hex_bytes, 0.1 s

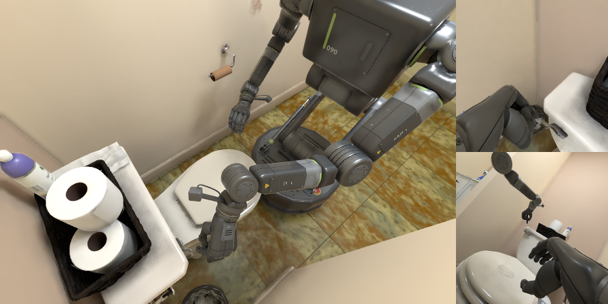R 76 810 619, -20 66 -72, -22 -75 -62, 45, tips 15 16 125, 21 77 126, 4 77 125, -12 78 122, -28 80 109. L -56 636 100, -52 85 -4, -20 -7 98, 0, tips 21 -44 80, 18 -48 125, 6 -44 75, -10 -41 67, -22 -38 59. Camera 1350, 2 85 53, 100 -3 0

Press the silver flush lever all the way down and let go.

8008008008008008008758008008008008008008008008008008008008008008007CD7F4849800800800FFF800800800800800800800800800800800800800800800
